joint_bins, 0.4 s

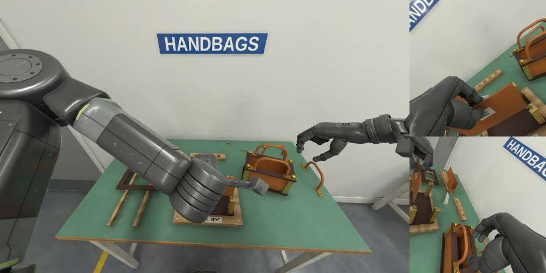R joints 132 84 -115 114 113 -57 -18, 418 -313 1102, 13 13 -98, 70 69 18, 31, tips 15 23 125, 24 70 126, 6 69 125, -10 40 66, -21 39 59. L joints 120 14 -104 134 64 -90 122, 350 -1 1044, 18 0 -98, -98 1 -18, 0, tips 15 -41 124, 24 -51 126, 6 -52 125, -10 -43 55, -22 -42 51. Torso joints 303. Base. Camera 95 0 1407, 79 4 -61, 4 -100 0

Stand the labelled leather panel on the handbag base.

128 128 128 128 128 128 127 83 128 128 128 128 128 128 128 128 128 128 128 128 128 128 128 127 126 127 128 126 127 130 0 128 128 128 128 128 128 128 128 128 128 128 128 128 128 128 128 128 128 128
